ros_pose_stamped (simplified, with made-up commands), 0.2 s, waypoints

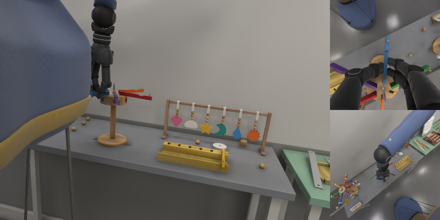R 591 41 216, 6 11 -99, 48 87 12, 1, tips 0 -12 176, 15 12 178, -15 12 177. Base. Camera -210 -390 404, 94 20 -26, 23 -97 9
pose: {position: {x: 0.5908, y: 0.0406, z: 0.2157}, orientation: {x: 0.247, y: 0.967, z: 0.060, w: 0.014}}
gripper: {position: 0.0014}
thumb: {thumb_x: 0.0000, thumb_y: -0.0118, thumb_z: 0.1757}
index: {index_x: 0.0152, index_y: 0.0121, index_z: 0.1783}
middle: {middle_x: -0.0152, middle_y: 0.0120, middle_z: 0.1775}
base: {forward: 0.0000, left: 0.0000, turn_left: 0.000}

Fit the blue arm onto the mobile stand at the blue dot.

pose: {position: {x: 0.5908, y: 0.0406, z: 0.2158}, orientation: {x: 0.247, y: 0.967, z: 0.060, w: 0.014}}
gripper: {position: 0.0000}
thumb: {thumb_x: 0.0000, thumb_y: -0.0124, thumb_z: 0.1752}
base: {forward: 0.0001, left: -0.0005, turn_left: 0.000}
